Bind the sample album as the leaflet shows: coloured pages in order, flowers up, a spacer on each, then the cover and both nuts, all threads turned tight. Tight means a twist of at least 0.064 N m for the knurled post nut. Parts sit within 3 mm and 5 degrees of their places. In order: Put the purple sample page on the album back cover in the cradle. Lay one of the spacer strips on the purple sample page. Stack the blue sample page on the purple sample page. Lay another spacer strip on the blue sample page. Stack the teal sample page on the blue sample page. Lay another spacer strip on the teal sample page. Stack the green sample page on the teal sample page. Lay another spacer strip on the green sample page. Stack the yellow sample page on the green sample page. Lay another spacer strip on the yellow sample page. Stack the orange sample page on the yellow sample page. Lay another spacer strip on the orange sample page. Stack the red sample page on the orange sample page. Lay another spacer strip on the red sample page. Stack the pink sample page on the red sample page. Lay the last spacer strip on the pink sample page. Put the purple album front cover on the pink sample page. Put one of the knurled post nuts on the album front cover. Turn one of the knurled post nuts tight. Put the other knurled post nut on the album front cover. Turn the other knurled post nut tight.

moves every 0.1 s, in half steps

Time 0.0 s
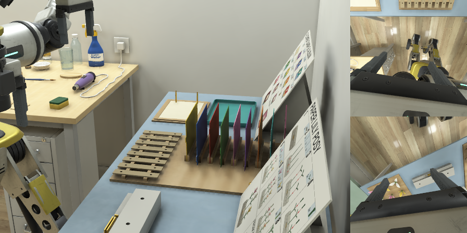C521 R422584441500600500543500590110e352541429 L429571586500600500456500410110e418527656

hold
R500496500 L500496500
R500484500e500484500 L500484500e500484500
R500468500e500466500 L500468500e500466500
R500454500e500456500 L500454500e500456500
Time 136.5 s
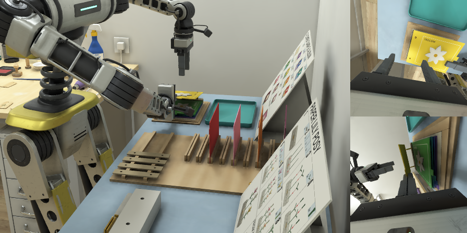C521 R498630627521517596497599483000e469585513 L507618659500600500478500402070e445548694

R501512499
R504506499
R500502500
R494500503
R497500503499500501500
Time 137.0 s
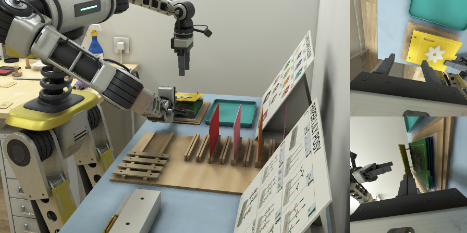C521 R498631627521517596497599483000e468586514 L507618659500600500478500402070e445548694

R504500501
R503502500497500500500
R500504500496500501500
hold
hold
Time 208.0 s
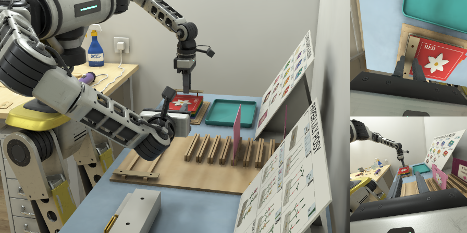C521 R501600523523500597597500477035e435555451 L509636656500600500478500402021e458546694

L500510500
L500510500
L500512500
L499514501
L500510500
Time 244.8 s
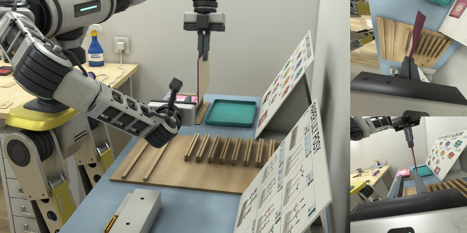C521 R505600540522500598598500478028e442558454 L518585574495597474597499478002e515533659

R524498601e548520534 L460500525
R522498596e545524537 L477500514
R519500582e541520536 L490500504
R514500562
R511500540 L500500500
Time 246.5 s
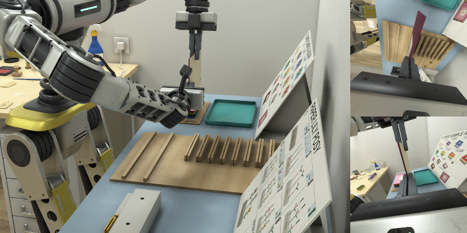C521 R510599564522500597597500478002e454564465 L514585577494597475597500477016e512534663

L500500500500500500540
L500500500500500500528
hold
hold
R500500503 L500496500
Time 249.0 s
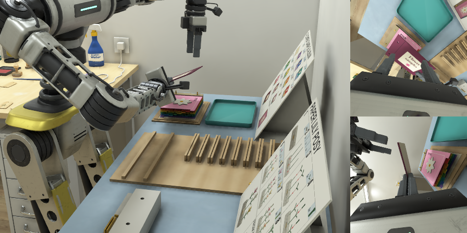C521 R496612615525513596533592479002e461590494 L514597637494600494521495402070e470551692

R506528525505504537500 L486550565504538493500e429514511
R507530524504502535500 L481558566504538493500e424512508
R508526525505502534500 L480562568504538493500e426508502
R507530524504504533500 L478562564504534496500e434502501
R504538518504504527500 L481552555504530496500e445502498
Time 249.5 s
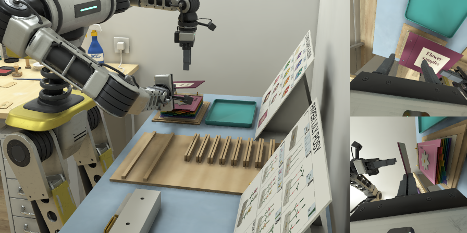C521 R497621622523516596502599483002e467586503 L509613654498600499488498401070e451553694

R504540510503502517500 L486540540504524496500e460502497
R503532503501500507500 L490526527503516497500
R500522500 L496516516501508499500
R500512500 L499506507
R499504501
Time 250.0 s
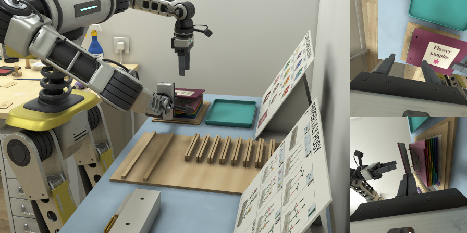C521 R498627623522516596497599484002e469584508 L507618659500600500478500402070e444553693

L500500500500500500500
hold
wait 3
R499502501
R497506503
R497510503500498500500
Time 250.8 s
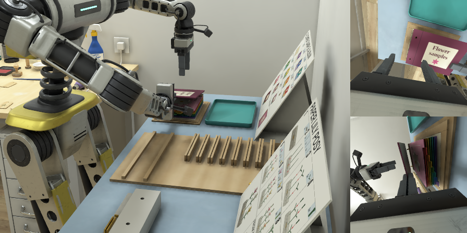C521 R497628624522516596497599484002e469585509 L507618659500600500478500402070e444553694

R499512501
R501512499
R499512499
R501510499
R504506499499500501500
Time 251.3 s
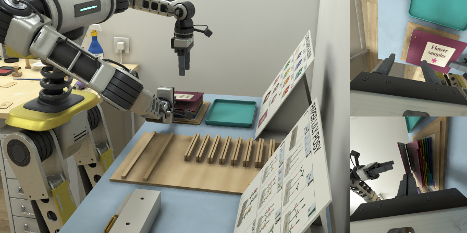C521 R497630623521515597497599485002e469585510 L507618659500600500478500402070e444553693

R501504501
R496504504
R497504503
R503502500497500500500
hold
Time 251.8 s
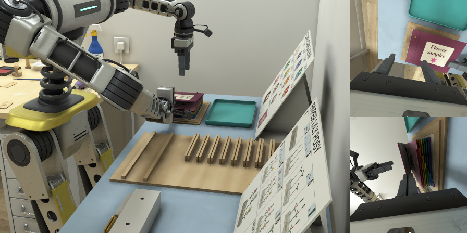C521 R497631624521517596496599484002e469585511 L507618659500600500478500402070e444553693

R501502499
hold
R500502500
hold
hold
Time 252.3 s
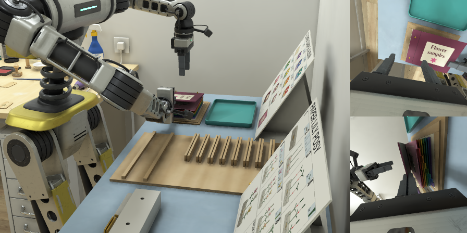C521 R497631624521517596497599484002e469585511 L507618659500600500478500402070e444553693

hold
R500502500499500501522 L500500500500500500464
hold
hold
hold
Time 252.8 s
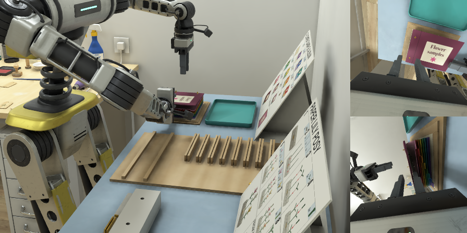C521 R497631624521517596496598483024e469585511 L507618659500600500478500402034e444553693

R500498500
R497498494 L501500493500498500500
R494498486 L504500484499496501500
R486496469e496498465 L509500466500490503500
R479492450e490498445 L513502445499482504500
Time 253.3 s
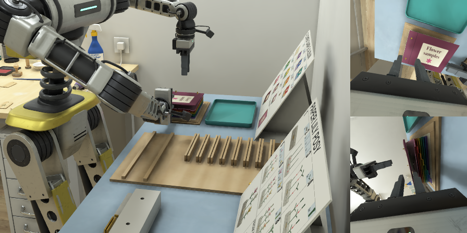C521 R495631619521518596496598483024e468585507 L508618654499600500483500401034e448553694

R475470449e481502432 L519504422499476507500
R472438463500500497500e469510429 L523504404499470507500
R475424466499498487500e455522429 L527504394499468507500
R479426453497498475500e447524429 L527504391499466507500
R485440442496498467500e455510432 L526504390497464508500
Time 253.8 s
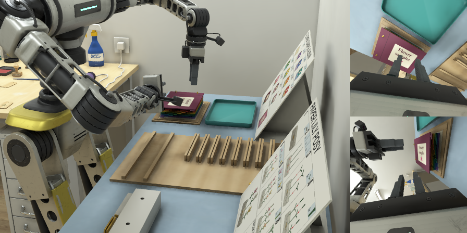C521 R489614606523517596508598481024e458589488 L515619628492600498511499401034e478549690

R486452441496496462500 L526504390497464508500
R489460443496496462500 L527504391497466508500
R489460443496496462500 L529504390496466507500
R488462439496496462500 L527504388496464507500
R486466432496496462500e485440442 L527504388494464508500
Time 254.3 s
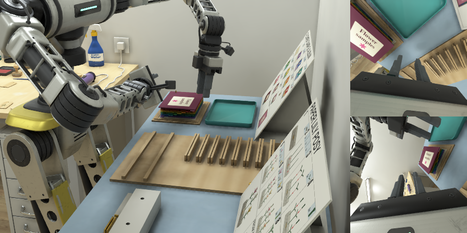C521 R486604590525513596542588477024e451582472 L521620598486599493542499409034e507543670

R483470424496496462500e479432439 L530506388493464507500
R479474416496496462500 L530506388493462507500
R476480408495496463500 L530506388491462506500e547500414
R472488401496496465500 L532506390491462506500
R471492394496496465500 L533508391491462506500
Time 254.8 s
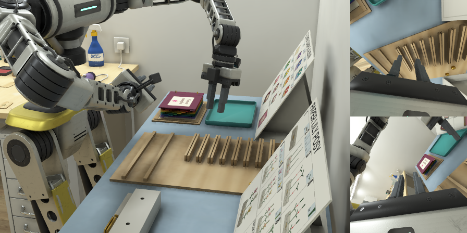C521 R479599565526508596570567475024e441562455 L529622569483597482570499429034e522542647

R471494394496496467500 L533508391490462504500
R471496394496496467500 L533508391489462503500
R469496392496496467500e403470467 L533508394490462504500
R471496391496496467500e387492474 L533508394490462504500
R471498391496496467500e390504485 L534508393492462503500
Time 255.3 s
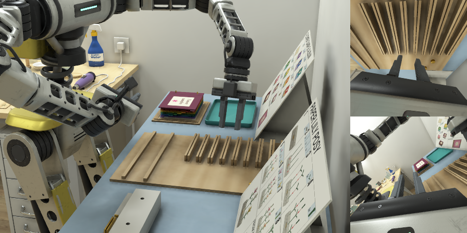C521 R471597537525504597588541475024e417551445 L537625540487594469590498457034e527547625

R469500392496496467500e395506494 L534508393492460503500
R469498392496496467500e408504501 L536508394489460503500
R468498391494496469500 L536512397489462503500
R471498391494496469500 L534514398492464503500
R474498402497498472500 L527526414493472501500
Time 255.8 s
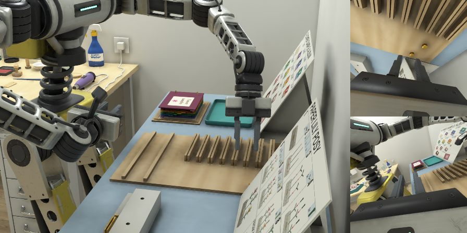C521 R463596508523502597596513477024e394551445 L545628512496591460599500489034e524554601

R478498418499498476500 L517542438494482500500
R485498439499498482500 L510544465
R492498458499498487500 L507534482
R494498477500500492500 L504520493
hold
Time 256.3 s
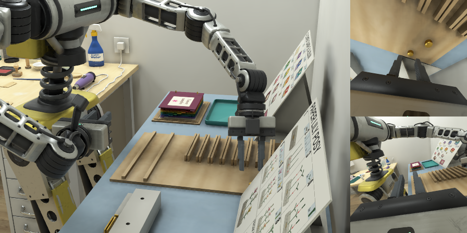C521 R459595496523500597597500477024e390551446 L546636504498591458600500495034e518562589

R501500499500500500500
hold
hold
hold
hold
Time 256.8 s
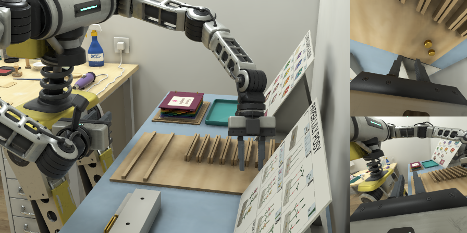C521 R459595496522500597597500478024e390551446 L546636504498591458600500495034e518562589

hold
L503500500500496500500
L507500501500492500500
L511500503500484500500
L516500504500478500500
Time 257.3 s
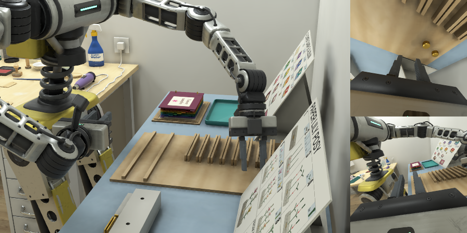C521 R459595496522500597597500478024e390551446 L548636505502591458600500503034e519561589

L520500503500470500500
L523500506500466500500
L524500507500464500500
L525500509500464500500
L521500504500468500500
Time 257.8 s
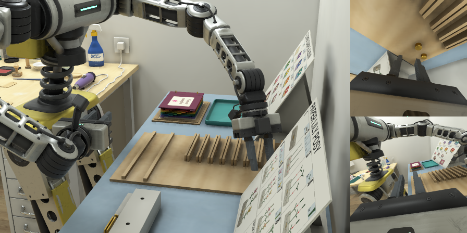C521 R459595496522500597597500478024e390551446 L554636507514591460594500534034e519558589

L516500504500474500500
L511500503500482500500
L508500503500488500500
hold
hold
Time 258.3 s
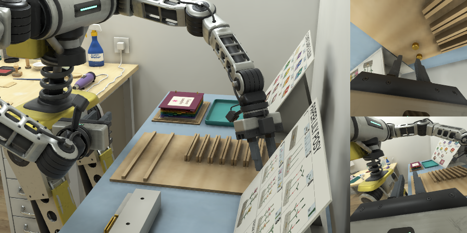C521 R459595496522500597597500478024e390551446 L556636507519591462589500545034e519557588

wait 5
L504500501499498499500
L508500503499494499500
L517500509496488499500e503488503
L524500510493484496500e504488507
L525500511492482494500
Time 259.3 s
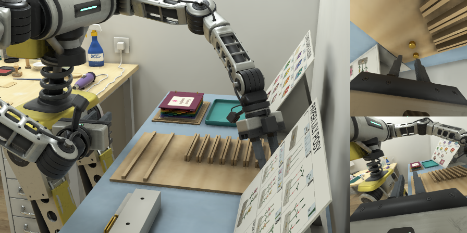C521 R459595496522500597597500478024e390551446 L560636509524589461585500552034e519556589

L525500511493484496500
L520500509496488496500
L513500504497492497500
hold
hold
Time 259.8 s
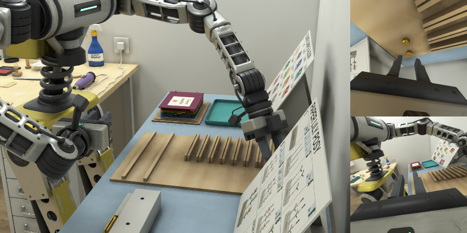C521 R459595496522500597597500478024e390551446 L564636510530587460580500560034e520555590

hold
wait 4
L503508497
L507518493
L511530486
L514538483
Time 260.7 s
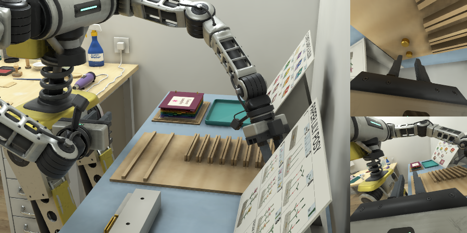C521 R459595496522500597597500478024e390551446 L566640509530587460580500560034e518560587

L511534486
L509524492
L504510496
hold
hold
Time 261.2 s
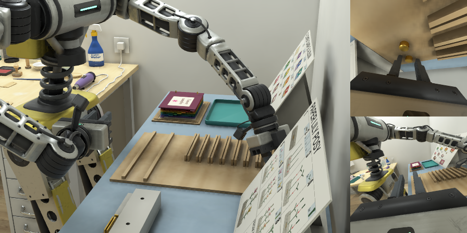C521 R459595496522500597597500478024e390551446 L567645507530587460580500560034e513567582

hold
hold
L500502500500500500466
hold
hold
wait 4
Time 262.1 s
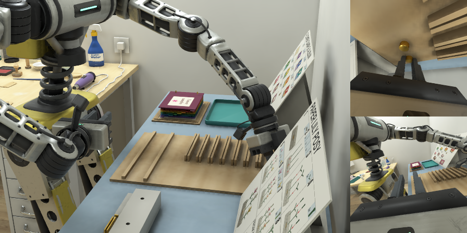C521 R459595496522500597597500478024e390551446 L567645507530587460580500560017e513567582

hold
R500500500
hold
L500496500
L496488504
L494470508
L493448513
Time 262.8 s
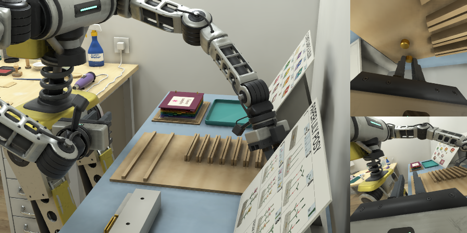C521 R459595496522500597597500478024e390551446 L566641508530587460580500560017e516563585

L490428521
L486418534
L481430558
L476460586
L470482603e522456608
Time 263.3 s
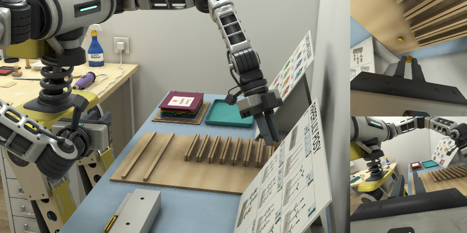C521 R459595496522500597597500478024e390551446 L561625523530587460580500560017e525543602

L468490607e516488619
L468490607
L470492609
L468492607e487494614
L468494607e478508614
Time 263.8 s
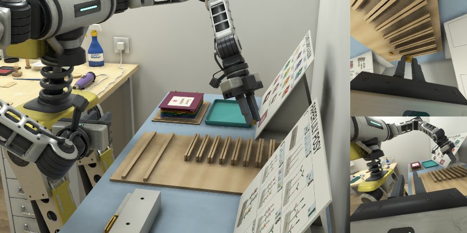C521 R459595496522500597597500478024e390551446 L553622552530587460580500560017e526539632

L470492606
L468494607e457512616
L467496609e446520613
L467498609
L467498606
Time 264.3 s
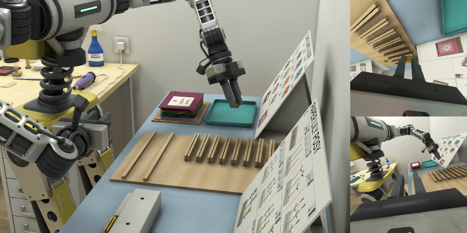C521 R459595496522500597597500478024e390551446 L544620580530586460580500560017e513543663

L464498606
L463500607
L463502604
L463504604
L463504604e375522559
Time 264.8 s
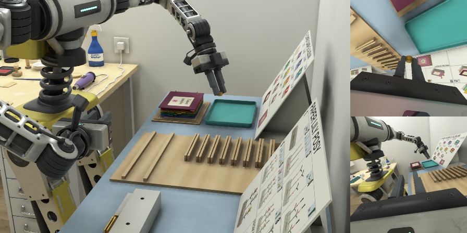C521 R459595496522500597597500478024e390551446 L534621608530586460580500560017e485548687

L460502604
L460504604
L461504603
L461504606
L461502606e394500498
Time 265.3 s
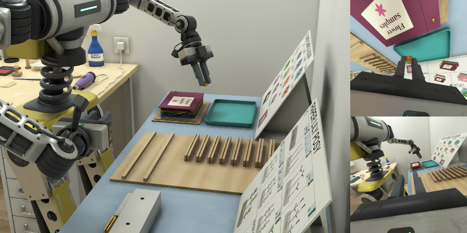C521 R459595496522500597597500478024e390551446 L524621636530586460580500560017e452550694

L461502603e404504491
L467504592500500500500e424504488
L470510578
L480516554
L490522524
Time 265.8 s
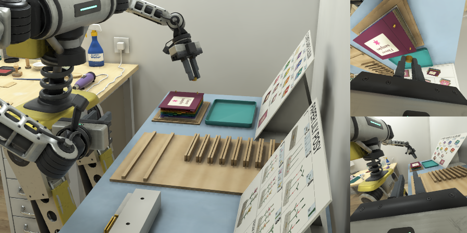C521 R459595496522500597597500478024e390551446 L517624656530586460580500561017e434551692

L497518506
hold
L500502500
hold
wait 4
L504506496
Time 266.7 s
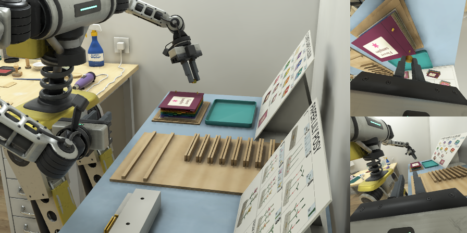C521 R459595496522500597597500478024e390551446 L517626656530587460580500560017e434551692

L509514492
L513524487
L514530483
L511526486e525512503
L507520493
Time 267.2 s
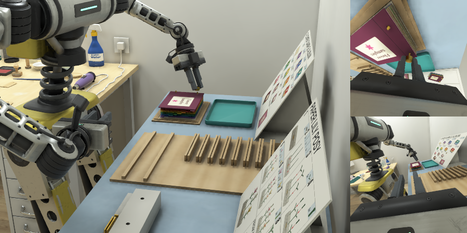C521 R459595496522500597597500478024e390551446 L520632653530587460580500560017e440552693

L503514497
L500510500
L500508500
L500506500
L500504500
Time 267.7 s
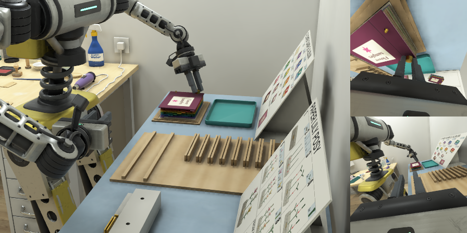C521 R459595496522500597597500478024e390551446 L520634653530587460580500560017e442553693

hold
hold
L500502500500500500511
hold
hold
hold
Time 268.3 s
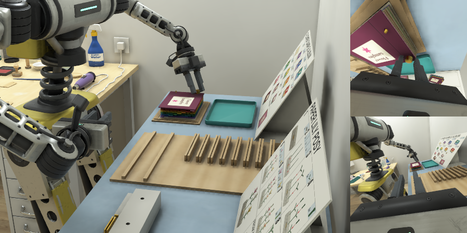C521 R459595496522500597597500478024e390551446 L520635653530587460580500561028e442553693

L500500500508500506500
L501502499524500518500
L501502499534500526500e574474506
L500502500537500528500
L497502506538500530500
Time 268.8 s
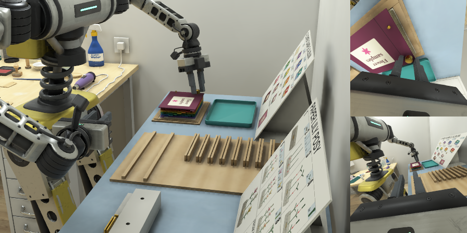C521 R459595496522500597597500478024e390551446 L520635653513598483580500560028e455549694

L494502506538500530500
L494502506528476523500
L497500503514434511500e525506494
L499500501503402503500
L500500500500392500500
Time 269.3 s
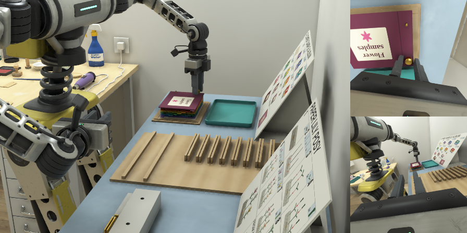C521 R459595496522500597597500478024e390551446 L519635654500600500540500592028e467548693

L500500500500392500500e497506500
L501500499500392500500
L500500500500392500500
L500500500500392500500e497506500
L499500499500392500500
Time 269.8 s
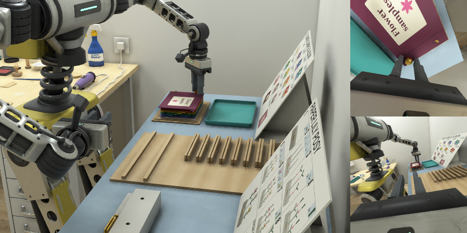C521 R459595496522500597597500478024e390551446 L519635654500600500445500583028e467549693

L499500499501392499500
L500500500501392499500e494510500
L500500500499392499500
L501500501499390499500e499494501
L500500500500390500500
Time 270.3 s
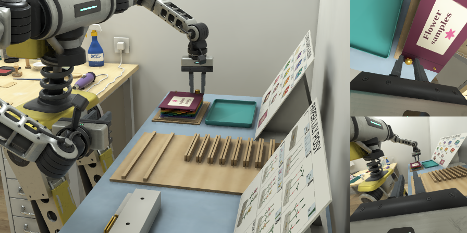C521 R459595496522500597597500478024e390551446 L519635654500600500400500498028e466550693

L500500500501416501500
L500500500500458500500
hold
hold
L500502500500502500472
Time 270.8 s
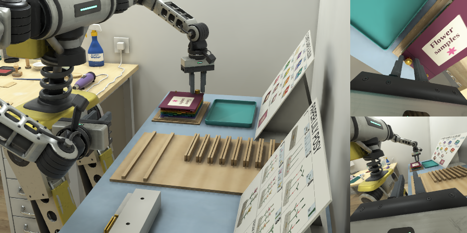C521 R459595496522500597597500478024e390551446 L519635654500600500405500470028e466550693

hold
hold
L500502500500508500500
L500502500500544500500
L500500500500584500500e504496499
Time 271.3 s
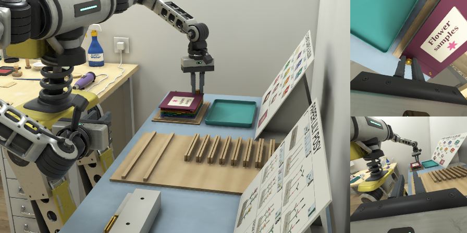C521 R459595496522500597597500478024e390551446 L519636654500600500400500492017e467549693

L500500500500604500500
L500500500500608500500e501502499
L500500500500608500500
L500500500500608500500
R500500500 L500500500501610501500
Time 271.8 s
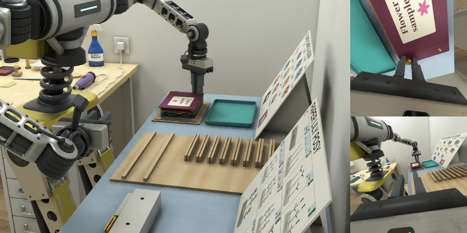C521 R459595496522500597597500478024e390551446 L519636654500600500439500579017e467548693

L500500500501610501500e504498499
L500500500500608500500
L500500500500608500500
L500500500500608500500
L500500500499608501500e500502497
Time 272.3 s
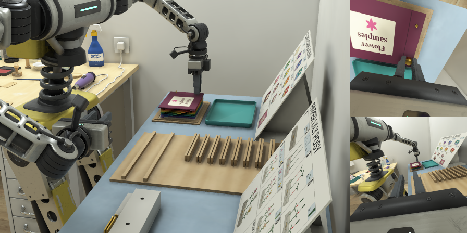C521 R459595496522500597597500478024e390551446 L519636654500600500533500594017e468547693

L500500500500608500500
L500500500500610500500
L500500500500610500500
L500500500500608500500e501496499
L500500500500608500500
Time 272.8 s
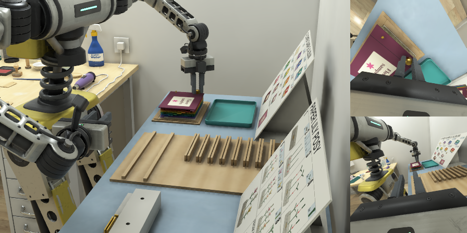C521 R459595496522500597597500478024e390551446 L519636654500600500597500523017e469546693

L500500500501608501500
L500500500501608501500e504498501
L500500500499608501500
L500500500499610501500
L500500500501610501500e503498500
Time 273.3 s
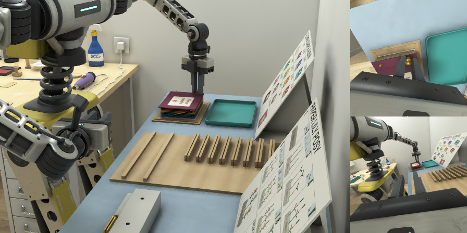C521 R459595496522500597597500478024e390551446 L519636654500600500571500430017e469545692

L500500500500608500500
L500500500500608500500
L500500500500608500500e501500501
L500500500500602500500
L500500500500564500500
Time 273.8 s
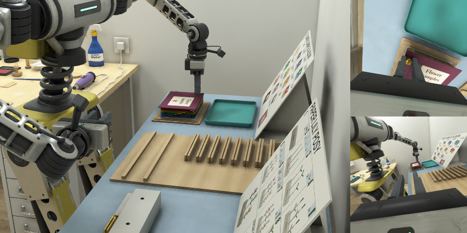C521 R459595496522500597597500478024e390551446 L519636654500600500485500401017e469544692

L500500500501524501500
hold
L500500500500500500500
L500500500500500500511
hold
